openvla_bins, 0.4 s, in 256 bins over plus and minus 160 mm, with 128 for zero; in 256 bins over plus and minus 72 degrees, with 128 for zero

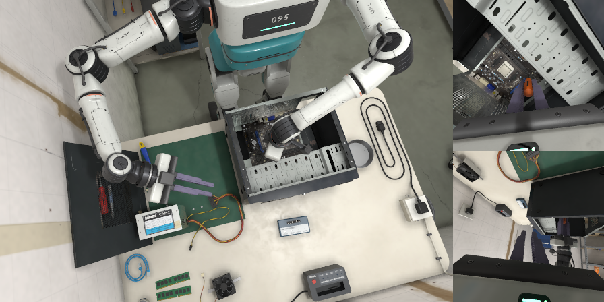R -55 113 777, 84 27 47, 19 -96 22, 16. L 163 -1 974, 0 22 97, -36 91 -21, 20. Base. Camera 1802, -1 -22 -97

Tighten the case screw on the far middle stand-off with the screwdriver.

128 128 128 128 128 128 31 127 130 128 128 128 129 0 128 128 128
